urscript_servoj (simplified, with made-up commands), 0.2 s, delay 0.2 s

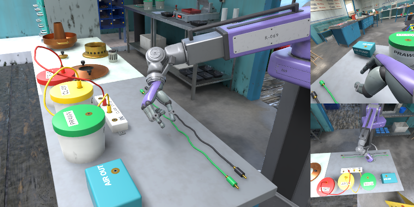R joints 33 77 106 52 -78 -29, 615 -147 107, -14 72 -68, 99 6 -14, 12, tips 15 26 122, 15 69 123, 7 36 87, -9 32 79, -18 32 70. Torso joints 697. Base. Camera 1045 359 521, -54 -70 -47, -80 61 0
servoj([0.5684, 1.3506, 0.106, 0.9134, -1.3577, -0.5087])
rq_move(223)
set_thumb([0.015, 0.026, 0.122])
set_index([0.015, 0.069, 0.123])
set_middle([0.007, 0.036, 0.087])
set_ring([-0.009, 0.032, 0.079])
set_little([-0.018, 0.032, 0.070])
set_torso([0.697])
set_base([0.000, 0.000, 0.0000])

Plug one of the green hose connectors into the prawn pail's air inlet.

servoj([0.5280, 1.3460, 0.109, 0.8990, -1.4163, -0.1717])
set_thumb([0.015, 0.025, 0.122])
set_ring([-0.009, 0.031, 0.079])
set_little([-0.017, 0.032, 0.071])
